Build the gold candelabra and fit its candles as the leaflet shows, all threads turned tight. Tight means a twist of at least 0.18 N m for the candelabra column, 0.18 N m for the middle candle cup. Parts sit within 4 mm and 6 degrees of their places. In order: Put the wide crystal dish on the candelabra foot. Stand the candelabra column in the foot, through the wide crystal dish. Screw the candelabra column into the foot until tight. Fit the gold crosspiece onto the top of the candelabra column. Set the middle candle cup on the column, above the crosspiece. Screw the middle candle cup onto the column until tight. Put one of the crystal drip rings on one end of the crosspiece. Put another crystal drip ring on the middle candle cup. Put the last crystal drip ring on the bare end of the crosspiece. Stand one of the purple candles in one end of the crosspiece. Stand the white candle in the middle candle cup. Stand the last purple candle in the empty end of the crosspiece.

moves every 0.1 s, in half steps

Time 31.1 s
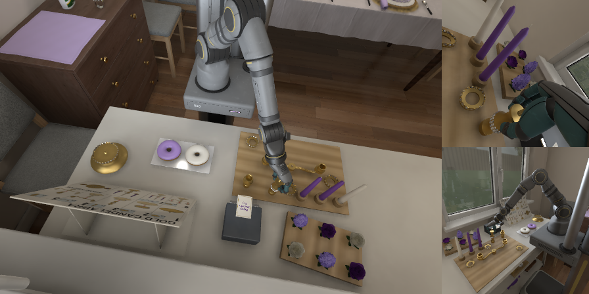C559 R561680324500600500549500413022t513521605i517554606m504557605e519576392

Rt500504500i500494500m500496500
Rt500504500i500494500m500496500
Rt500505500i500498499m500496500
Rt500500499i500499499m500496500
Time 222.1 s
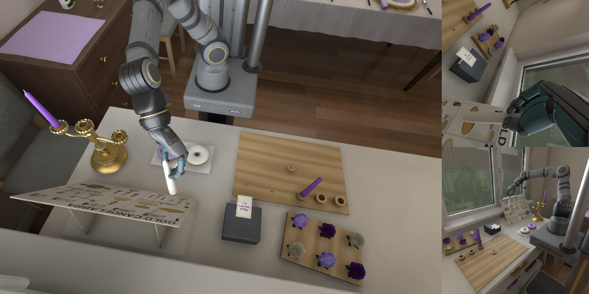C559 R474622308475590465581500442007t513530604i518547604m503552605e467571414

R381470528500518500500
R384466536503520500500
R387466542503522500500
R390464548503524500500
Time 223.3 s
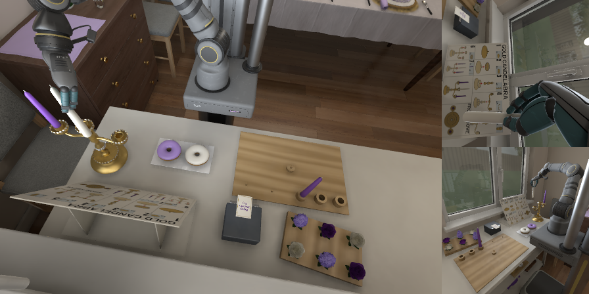C559 R414604342463591481545500411007t513530604i518547604m503552605e466569432

R415500585503526500500e498504534
R428524575503524500500
R445544558501522499500t499509497i500498499m501492496
R470554535500516500500
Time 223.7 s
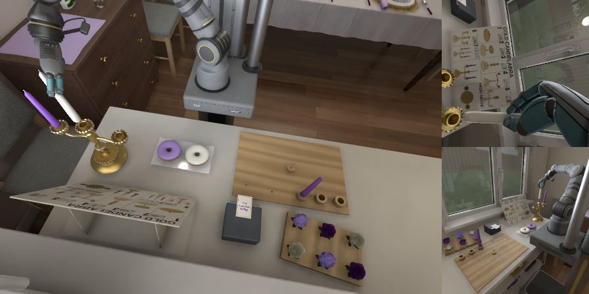C559 R401610356461591487531500405007t513530604i518547604m503552605e465570438

R488550516500510500500
R497534503
hold
hold
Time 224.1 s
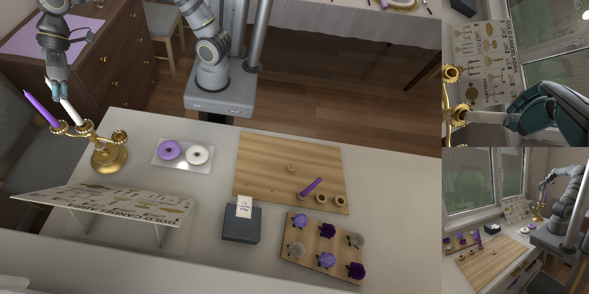C559 R400615357461591488529500404007t513530604i518547604m504551605e466570440

hold
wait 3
R503500497
hold
hold
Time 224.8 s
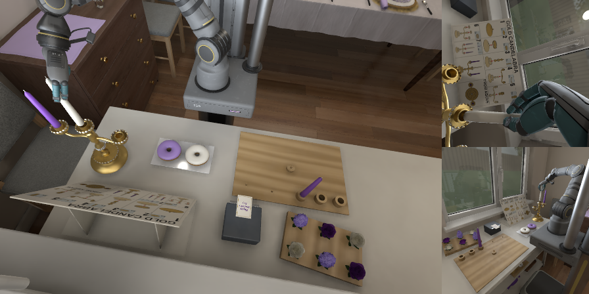C559 R401615357461591488529500404007t513530604i518547604m504551605e466570440

hold
R501502501
R503506503500502503500
R503506503
R503506500500500500500
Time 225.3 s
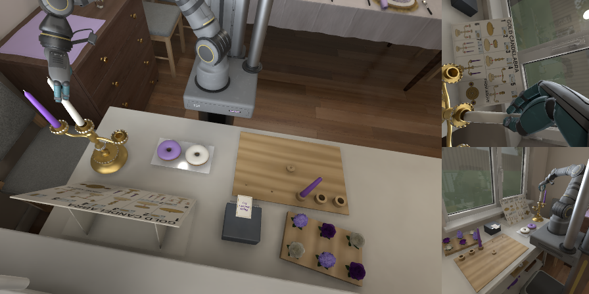C559 R401616357460591489528501404007t513530604i518547604m504551605e467569441

R500508500
R500512500
R500514500
R501514499
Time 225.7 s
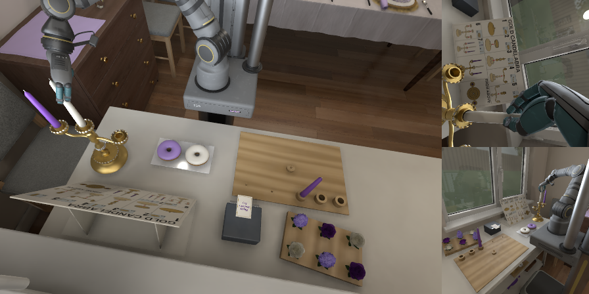C559 R401618357460591488528500404007t513530604i518547604m504551605e466570441

hold
hold
hold
R500506497
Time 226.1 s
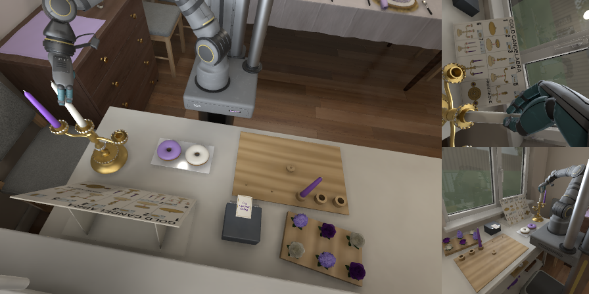C559 R401619357460591489528500404007t513530604i518547604m504551605e466570441

R500512497
R500518500
R500518500
R500518500
